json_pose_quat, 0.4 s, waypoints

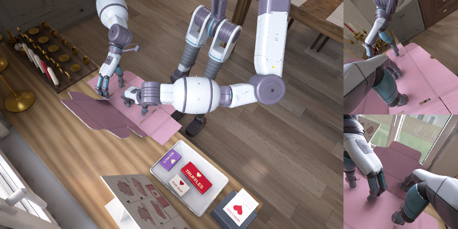R 575 -98 815, 16 22 -96, 97 13 20, 81, tips 21 7 153, 30 108 154, 6 109 154. L 551 40 783, 0 0 -100, -6 100 0, 61, tips 21 -17 153, 30 -99 154, 6 -99 154. Camera 956 562 1720, -44 -34 -83, -68 73 6
{"right": {"position": [0.575, -0.098, 0.815], "rotation": [0.011, -0.645, -0.751, -0.140], "gripper": 0.081, "thumb": [0.021, 0.007, 0.153], "index": [0.030, 0.108, 0.154], "middle": [0.006, 0.109, 0.154]}, "left": {"position": [0.551, 0.040, 0.783], "rotation": [0.001, 0.028, -1.000, 0.001], "gripper": 0.061, "thumb": [0.021, -0.017, 0.153], "index": [0.030, -0.099, 0.154], "middle": [0.006, -0.099, 0.154]}}

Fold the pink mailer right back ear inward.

{"right": {"position": [0.570, -0.103, 0.825], "rotation": [-0.009, -0.631, -0.764, -0.135], "thumb": [0.021, 0.008, 0.153], "index": [0.030, 0.109, 0.155]}, "left": {"position": [0.551, 0.041, 0.771], "rotation": [0.003, 0.028, -1.000, 0.002], "gripper": 0.046, "thumb": [0.020, -0.022, 0.154], "index": [0.030, -0.098, 0.155], "middle": [0.006, -0.100, 0.154]}}
